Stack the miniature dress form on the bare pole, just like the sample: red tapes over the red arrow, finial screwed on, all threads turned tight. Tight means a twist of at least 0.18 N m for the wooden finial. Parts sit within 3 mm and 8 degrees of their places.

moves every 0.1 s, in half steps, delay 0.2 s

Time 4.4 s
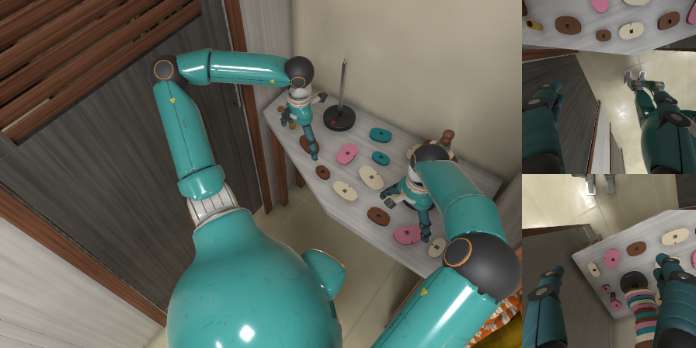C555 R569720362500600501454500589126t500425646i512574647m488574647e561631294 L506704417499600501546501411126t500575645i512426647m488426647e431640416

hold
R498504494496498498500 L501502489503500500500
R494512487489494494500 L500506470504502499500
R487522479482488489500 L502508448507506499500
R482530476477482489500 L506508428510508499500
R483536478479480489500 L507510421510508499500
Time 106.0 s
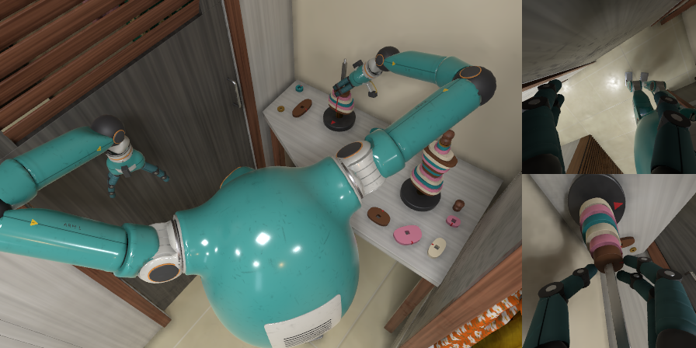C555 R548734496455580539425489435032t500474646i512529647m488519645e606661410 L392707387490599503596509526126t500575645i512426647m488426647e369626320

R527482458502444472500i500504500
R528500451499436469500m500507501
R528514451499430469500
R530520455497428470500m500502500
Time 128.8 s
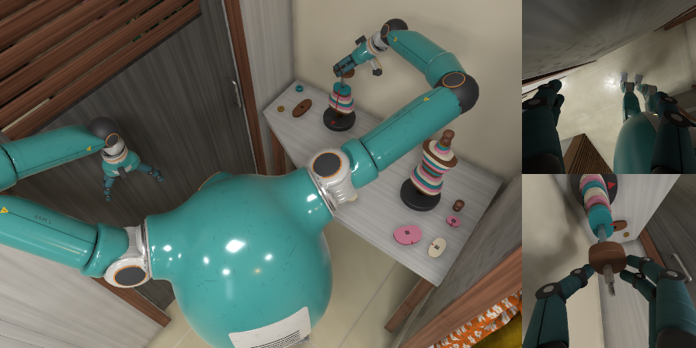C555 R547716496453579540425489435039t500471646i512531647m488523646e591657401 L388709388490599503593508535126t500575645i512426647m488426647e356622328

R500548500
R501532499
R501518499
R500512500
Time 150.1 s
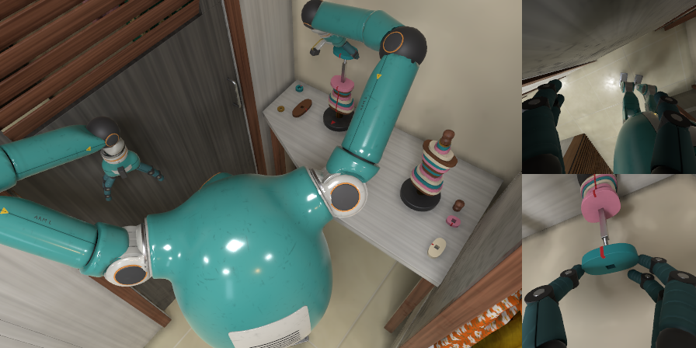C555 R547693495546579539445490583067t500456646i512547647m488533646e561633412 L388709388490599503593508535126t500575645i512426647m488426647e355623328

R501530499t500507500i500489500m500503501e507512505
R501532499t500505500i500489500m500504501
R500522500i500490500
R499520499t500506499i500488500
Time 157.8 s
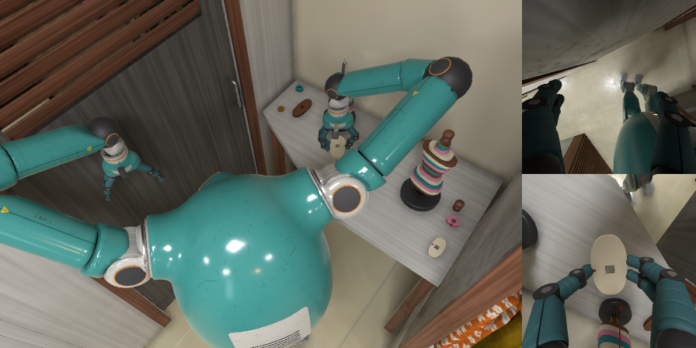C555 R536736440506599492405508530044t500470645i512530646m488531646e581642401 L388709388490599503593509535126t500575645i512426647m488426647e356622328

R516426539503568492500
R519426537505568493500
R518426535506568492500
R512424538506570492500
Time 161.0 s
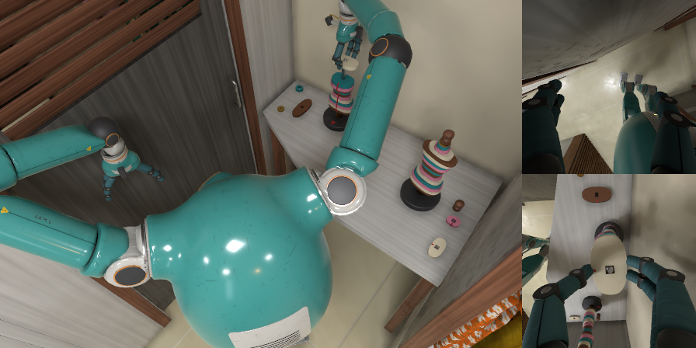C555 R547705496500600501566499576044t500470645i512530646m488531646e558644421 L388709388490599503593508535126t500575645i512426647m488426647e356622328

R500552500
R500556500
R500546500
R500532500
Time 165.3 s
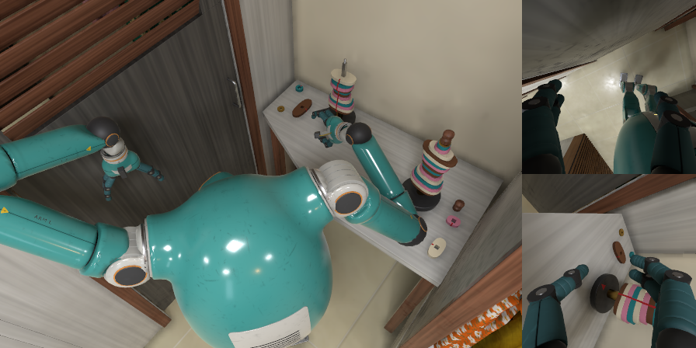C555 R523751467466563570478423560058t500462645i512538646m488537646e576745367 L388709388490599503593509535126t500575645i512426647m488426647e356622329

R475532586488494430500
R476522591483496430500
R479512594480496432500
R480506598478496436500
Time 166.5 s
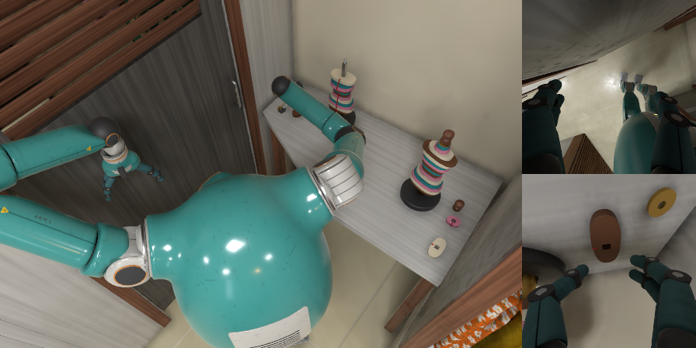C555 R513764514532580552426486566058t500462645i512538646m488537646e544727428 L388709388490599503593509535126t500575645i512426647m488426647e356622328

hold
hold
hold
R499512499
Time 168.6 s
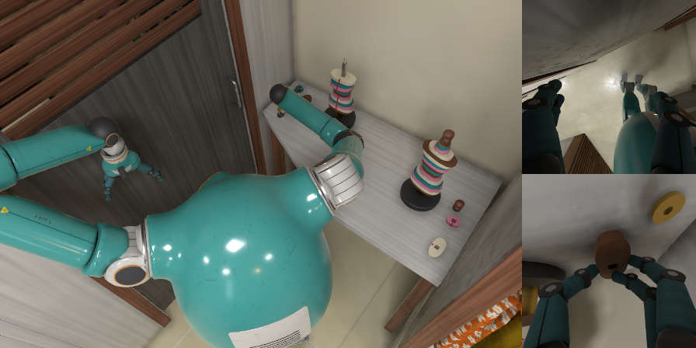C555 R513763513539572557432481571029t500477644i512533647m488513643e543730427 L388709388490599503593509535126t500575645i512426647m488426647e356622328

R511400482534536496500t500504499i500488498m500503501
R514402482531536499500t500507498i500489498
R515414487524534503500t500510497i500488497m500497499
R513426491517530507500t500512497i500487497m500496499e473484518
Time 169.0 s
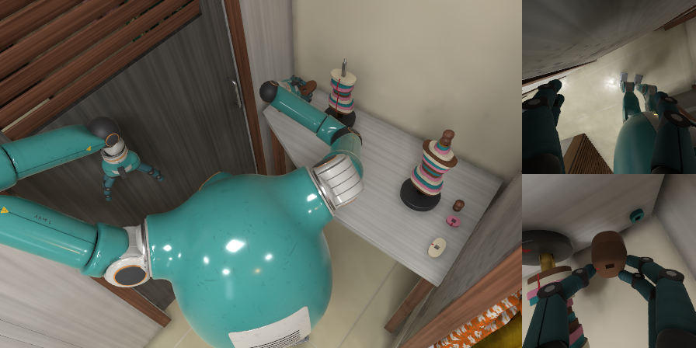C555 R516742510556556561450464579036t500473646i512530647m488521646e540727429 L388709388490599503593508535126t500575645i512426647m488426647e356622328

R510426496514528509500t500510497i500488497m500497499e435516502
R517416501512534513500t500505499i500491498m500502501e386528495
R527408500506544519500e364500506
R534402505500548521500i500490498e367448525
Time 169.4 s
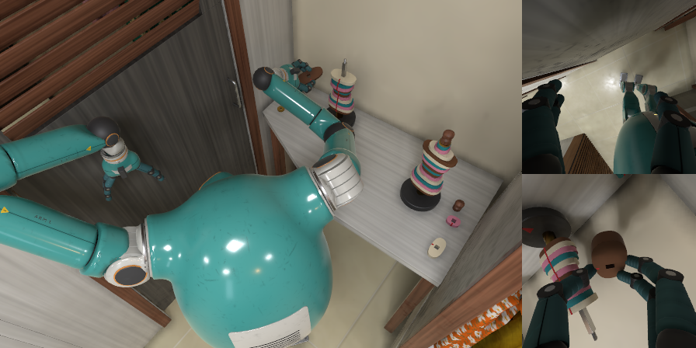C555 R519725508566552554471451582033t500474645i512530647m488518645e526729431 L388709388490599503593509535126t500575645i512426647m488426647e356622328

R535404509494550524500t500507498m500501500e383404540
R539406505487550525500t500508498i500489498m500499500e403370544
R544414495483550526500t500509497i500488497m500498499e427350541
R546426480480546523500t500510497i500487497m500497499e453352528
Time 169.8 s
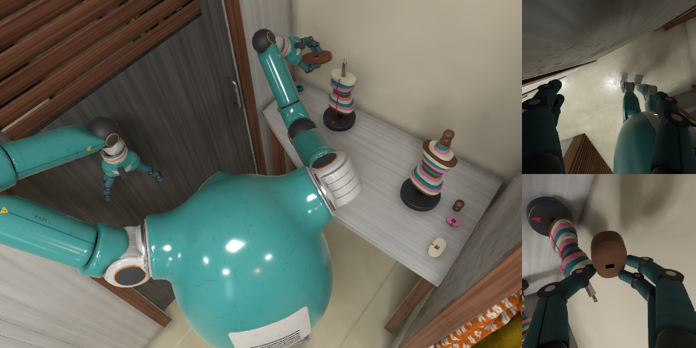C555 R527705508570566528511451587035t500473646i512530647m488521646e502710438 L388709388490599503593509535126t500575645i512426647m488426647e356622329

R549440465478544520500e475362517
R553462458476540516500e497384511
R556480458477536513500e516404509
R550500469480530510500e529430509
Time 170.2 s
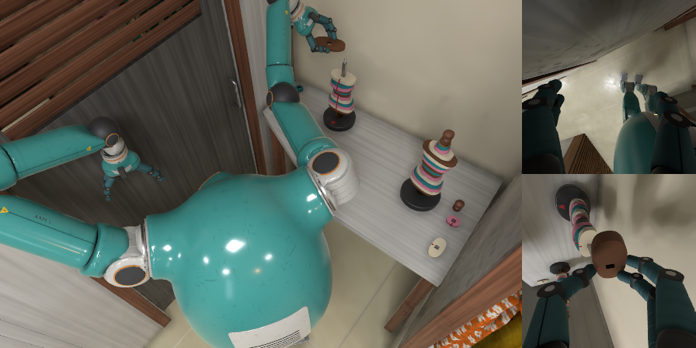C555 R537691502562579493547470583033t500474645i512530647m488518645e496681442 L388709388490599503593509535126t500575645i512426647m488426647e356622328

R539516481484522509500e538456509
R525520491488514505500t500507498i500489497m500502500e529476506
R511508498t500503499i500491498m500504501e513486502
R503504500e503494500
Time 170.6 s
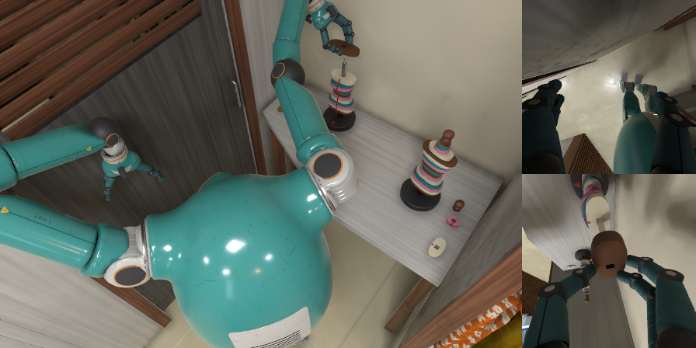C555 R546692495552580470565486575033t500474645i512530647m488518645e502671444 L388709388490599503593509535126t500575645i512426647m488426647e356622328

Rt500504499e499494499
Rt500507499i500491498m500500499
Rt500508498i500490498m500498499
hold
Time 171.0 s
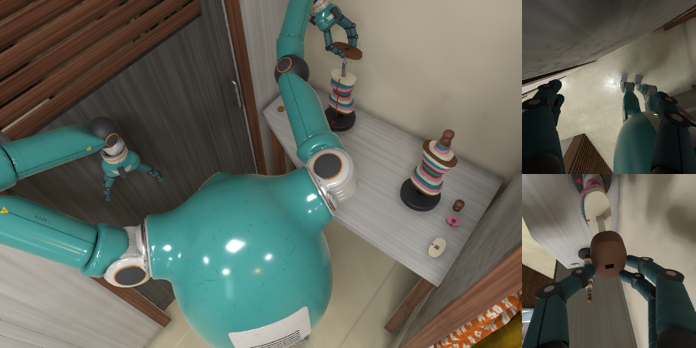C555 R547693495551580469566487574036t500473645i512530647m488522646e502669444 L388709388490599503593508535126t500575645i512426647m488426647e356622328

Rm500499500
hold
R500508500499504501500
R499518501496506501500
R499526501496506501500
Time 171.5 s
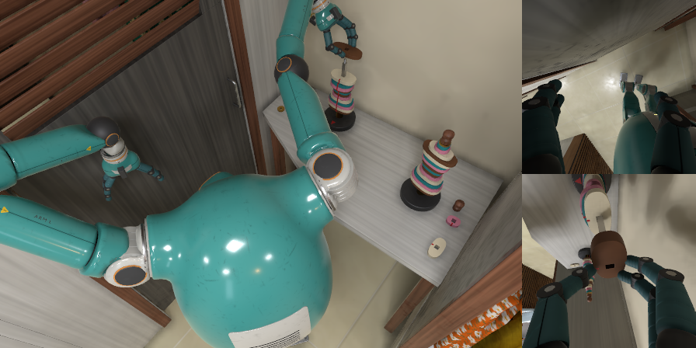C555 R547693495551580469566487574034t500473645i512530647m488520645e503669444 L388709388490599503593509535126t500575645i512426647m488426647e356622328

R500530500497504503500
R499530499499502501500
R499524499t500506498m500501500
R499520501
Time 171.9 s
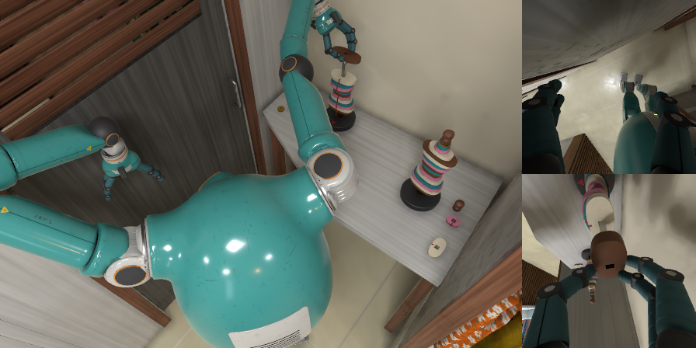C555 R547699495549580465569490572034t500473645i512530647m488520645e505672445 L388709388490599503593509535126t500575645i512426647m488426647e356622328

R500518500
R500520500t500507498
R500518500t500508498i500489498m500499500
R500524500e492510500
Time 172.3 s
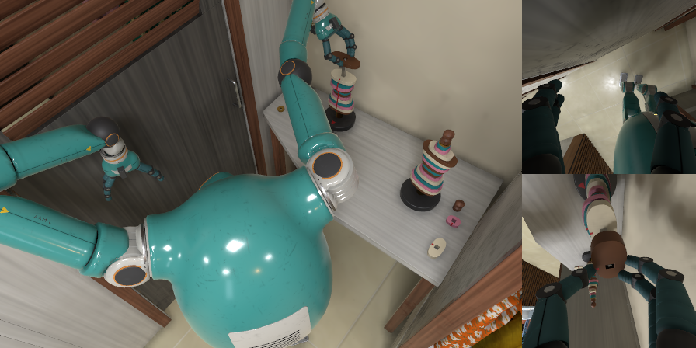C555 R546703495549579464569489572035t500473645i512530647m488521645e504675445 L388709388490599503593508535126t500575645i512426647m488426647e356622328

R500536500e489516499
R500542500
R500542500
R500536500
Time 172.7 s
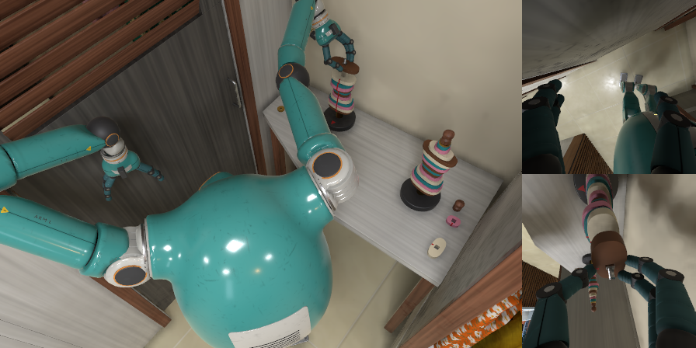C555 R546710495549579464569489572034t500473645i512530647m488520645e502679444 L388709388490599503593509535126t500575645i512426647m488426647e356622328

R500524500
R500514500
R500508500
R500504500t500507499
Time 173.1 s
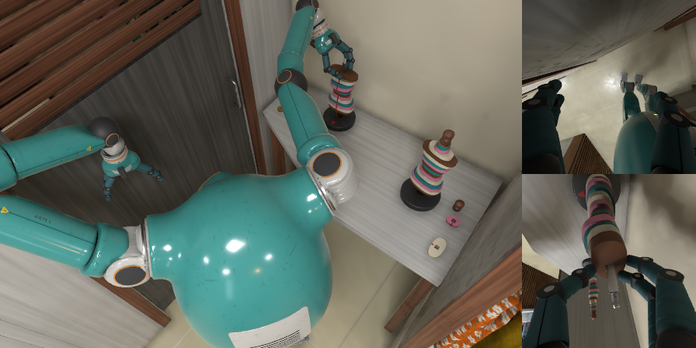C555 R546716495549579464569489572034t500473645i512530647m488520645e502682444 L388709388490599503593509535126t500575645i512426647m488426647e356622328

hold
hold
hold
R500500500t500503499i500495499
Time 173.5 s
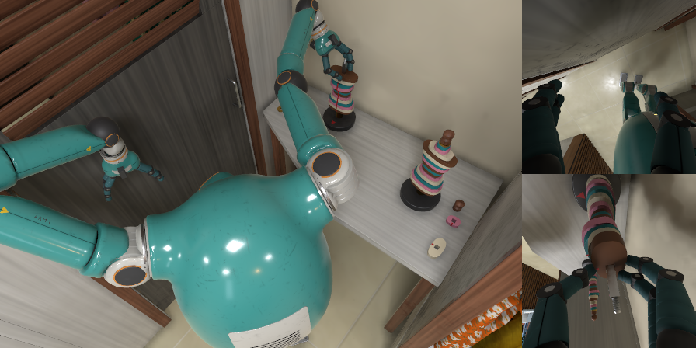C555 R546717495549579465569489572035t500473646i512530647m488520645e502682444 L388709388490599503593508535126t500575645i512426647m488426647e356622328

Rt500499500i500501500
R500498500m500501500
R497490500500500503500t500498500i500502500m500502500
R496482498498502504500t500497500i500503500m500504500
R498474489498502507500t500494500i500505500m500508501
R503470473500502508500t500487500i500513500m500518501e476482494
R516468446498504513500t500480500i500520500m500526502e451474487
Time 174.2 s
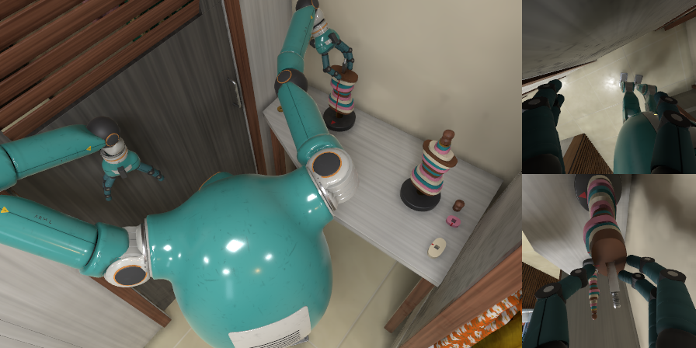C555 R546714495547580464569491571040t500470646i512533647m488522645e502680444 L388709388490599503593509535126t500575645i512426647m488426647e356622328

R526470418496506520500i500515500m500522501e443462481
R534484400493508522500i500507499e450464483
R537490394493508522500e467470487
R535502391493508522500e479486492
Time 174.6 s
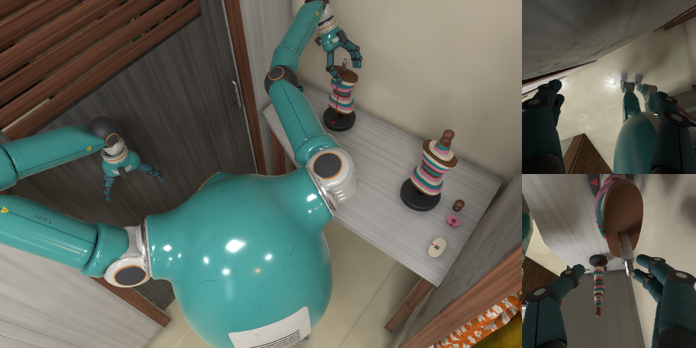C555 R550708482536585461572501569080t500452646i512550647m488546647e491673441 L388709388490599503593509535126t500575645i512426647m488426647e356622328

R530508393493508522500t500499500e488492492
R517526402493506519500m500501500e486502494
R504544414495506518500
R499556415495506515500
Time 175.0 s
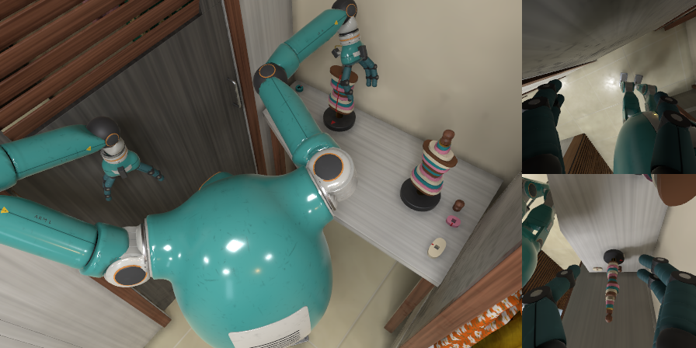C555 R556710458519587455575517564083t500449646i512550646m488549647e487671439 L388709388490599503593508535126t500575645i512426647m488426647e356622328

R501560411494506514500
R507560405495506512500
R514556404497504508500e496524498
R517552405498502504500e499522499
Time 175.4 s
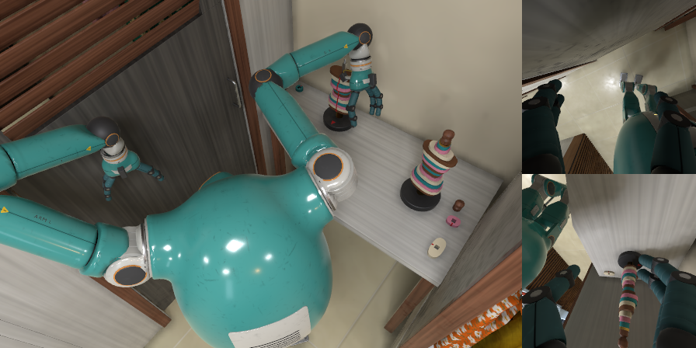C555 R556722439507587451575528560084t500449646i512550646m488550647e484677438 L388709388490599503593509535126t500575645i512426647m488426647e356622328

R520550402497502503500e503532500
R523548402499502499500e510550502
R528546402499502496500
R535546404500500492500
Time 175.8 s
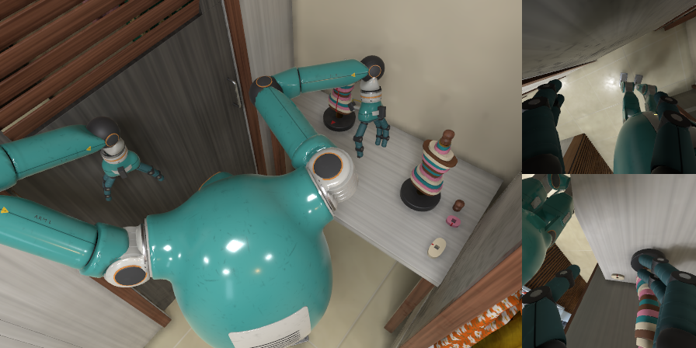C555 R560733418503587450575531558084t500449646i512550646m488550647e485684438 L388709388490599503593508535126t500575645i512426647m488426647e356622328

R542544406501498489500
R548542409501498486500
R553540412502498482500
R560538414504496480500
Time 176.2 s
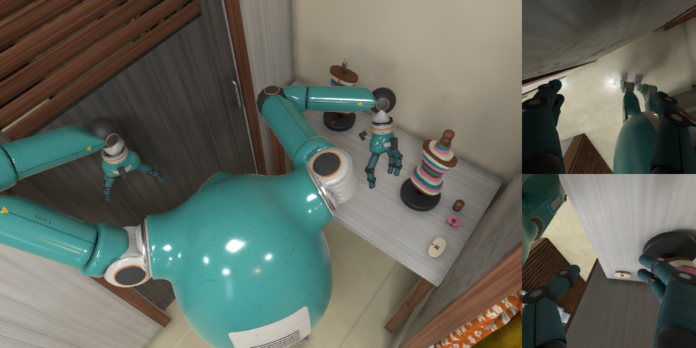C555 R569743398508587451577526559084t500449646i512550646m488550647e492695439 L388709388490599503593508535126t500575645i512426647m488426647e356622328

R566538417504496480500
R567538422504496478500
R568536423506494476500
R570538422504494475500
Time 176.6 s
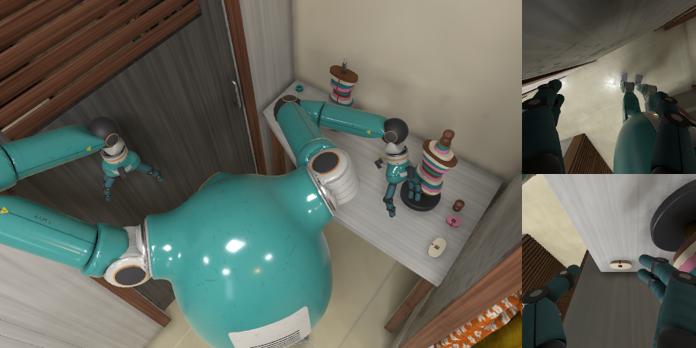C555 R582751380521586454578514561084t500449646i512550646m488550647e505708440 L388709388490599503593508535126t500575645i512426647m488426647e356622328

R569540425504494475500
R560542438504494480500
R547542453504496483500
R526532472503498489500
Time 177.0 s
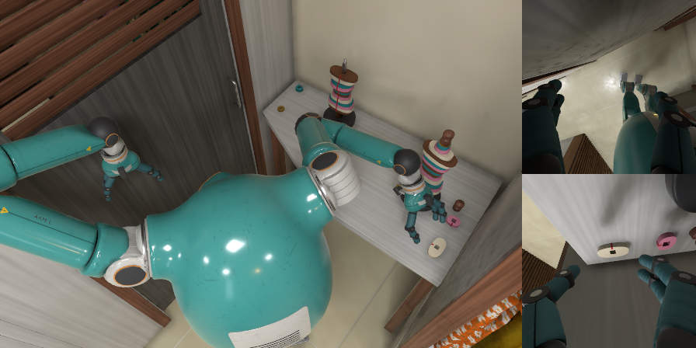C555 R597760364537583458577498564084t500449646i512550646m488550647e519725433 L388709388490599503593508535126t500575645i512426647m488426647e356622328

R509518489
R501508499
hold
hold
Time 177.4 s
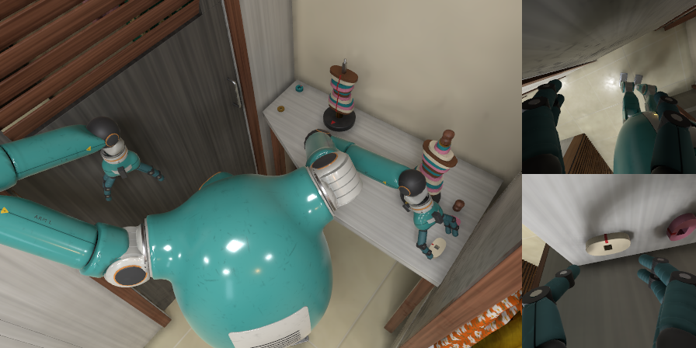C555 R603766359543581460576492565084t500449646i512550646m488550647e521730429 L388709388490599503593508535126t500575645i512426647m488426647e356622328

R500500500
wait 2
R501512501500500497500
R500524503
R499530501
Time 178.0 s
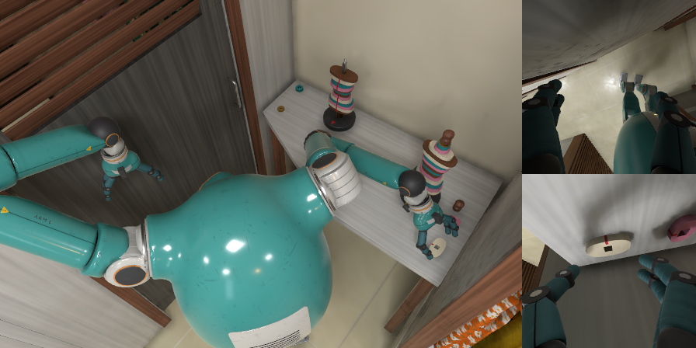C555 R603767359544581460576491565084t500449646i512550646m488550647e520731429 L388709388490599503593509535126t500575645i512426647m488426647e356622328

R500528500t500504500i500495500m500496500
R500524500t500512500i500487500m500488500
R500516500
R500508500t500509500i500495500m500495500
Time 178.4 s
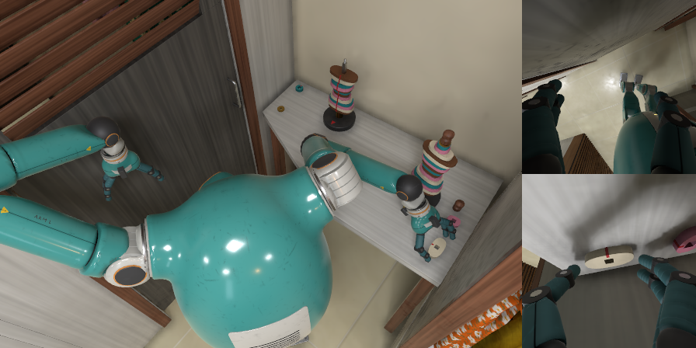C555 R603773359544580460575491565076t500453646i512546646m488546647e518733427 L388709388490599503593509535126t500575645i512426647m488426647e356622328

R500504500t500493500i500500501m500496500e495510491
Rt500503500i500492500m500494500e495510491
Rt500513498i500483498m500487498
Rt500523496i500478497m500482497
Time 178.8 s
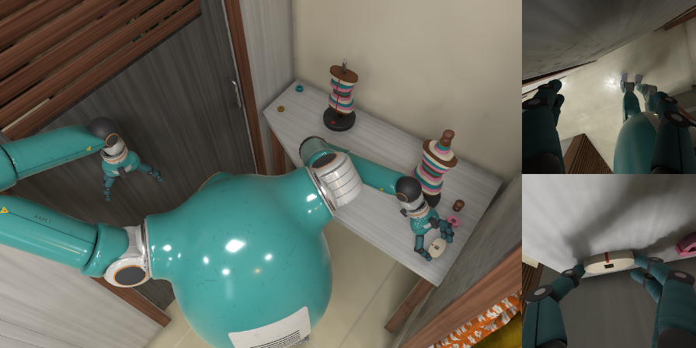C555 R603773359544580460576491565067t500456646i512542647m488538647e517734426 L388709388490599503593508535126t500575645i512426647m488426647e356622328

R500500503t500523496i500480497
R498486504496498504500t500525495i500475496m500487497e496504496
R495468507488496508500t500518497i500477496m500495499e494498500
R485448516481494512500t500511499i500480498m500502501
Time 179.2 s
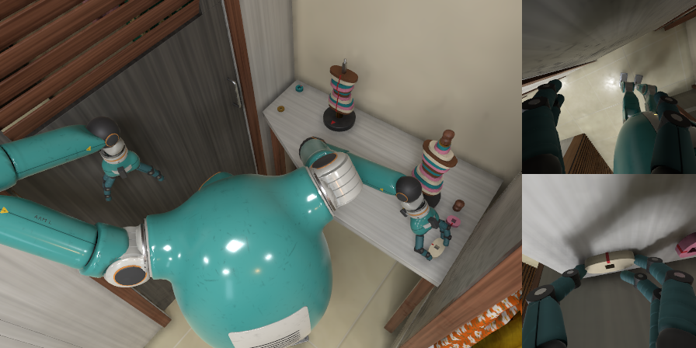C555 R602773359543580459575493565054t500461645i512543647m488521644e516735426 L388709388490599503593508535126t500575645i512426647m488426647e356622328

R473436527475492517500t500506499i500482498m500508502
R458432543470488524500t500504500i500485499m500509503
R446436554469484528500t500503500i500486499m500508502
R440442562468480531500t500503500i500488499
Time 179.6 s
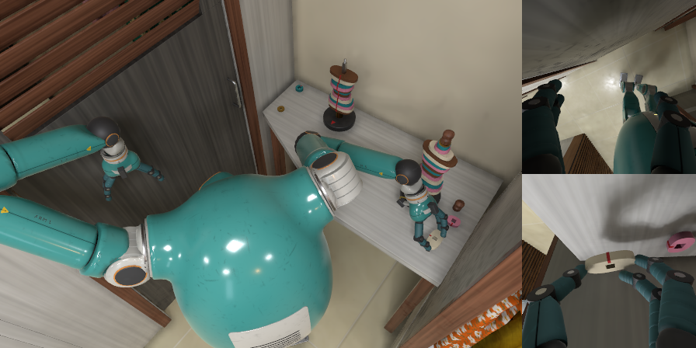C555 R597760365537577448570514570057t500459645i512542647m488525645e511727431 L388709388490599503593509535126t500575645i512426647m488426647e356622328

R441446566471480531500t500505500i500488499
R446450575475478533500t500509499i500486498m500499499
R453452582482474534500t500513499i500484498m500496499
R463454584490472533500t500514498i500483498m500495499
